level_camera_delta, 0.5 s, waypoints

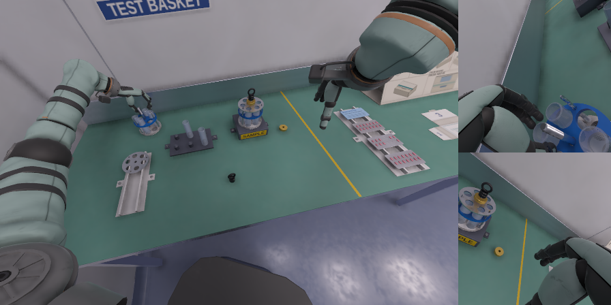R 199 234 290, 0 100 0, 25 0 97, 81, tips 13 -10 103, 18 89 104, 3 90 105. L -378 381 531, 2 100 0, -70 1 -71, 30, tips 13 -17 105, 19 -60 106, 3 -60 105. Base. Camera 464, -5 80 60, 100 6 0

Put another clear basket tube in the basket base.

R500500499500500500500 L500491501500500500503t500502500i500497500m500498500 B500500500
